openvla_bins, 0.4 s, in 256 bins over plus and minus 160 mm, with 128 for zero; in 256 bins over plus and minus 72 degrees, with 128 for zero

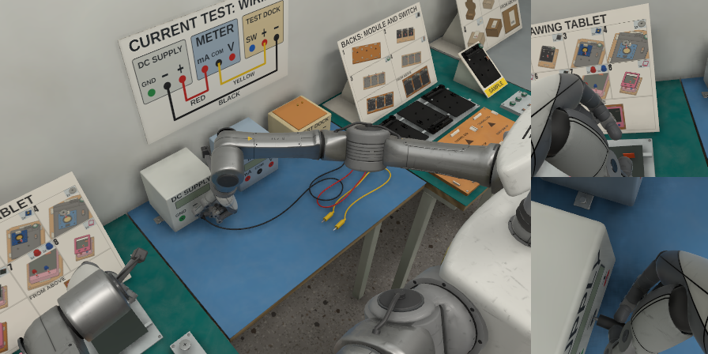R -173 106 1185, -71 58 40, 60 19 78, 0, tips 18 40 122, 19 60 123, 7 49 67, -11 47 60. L -284 215 852, 22 41 89, 87 32 -36, 11, tips 16 -31 122, 18 -70 124, 7 -47 80, -11 -44 72. Base. Camera 951, -3 -70 -71

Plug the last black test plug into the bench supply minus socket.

123 124 132 128 128 128 1 128 128 128 128 128 128 128 128 128 128 128 128 128 128 128 128 128 128 28 128 128 128 128 128 128 128 128 128 128 128 128 128 128 128
